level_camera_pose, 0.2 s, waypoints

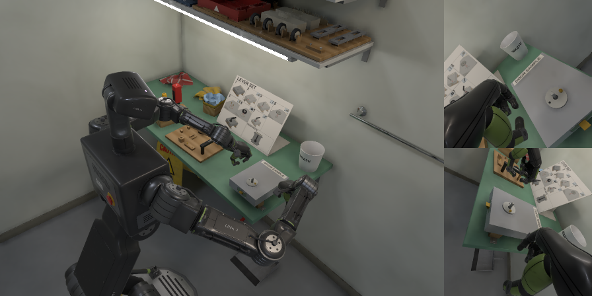R 291 1026 931, 0 100 1, -25 -1 97, 40, tips 15 9 125, 15 85 125, 6 44 74, -10 40 66, -21 39 59. L 123 1002 1135, 1 100 5, -85 3 -52, 7, tips 17 -31 107, 18 -63 108, 7 -44 74, -10 -40 66, -22 -39 60. Base. Camera 1147, 2 63 78, 100 -4 0
R573757483500600501475499597040t500500500i500500500m500500500r500500500l500500500 L531750534501600505415503448007t500500500i500500500m500500500r500500500l500500500 B500500500

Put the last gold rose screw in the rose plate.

R573757483501600501475499597041 L522750543501600505414503449006t500501500i500501500
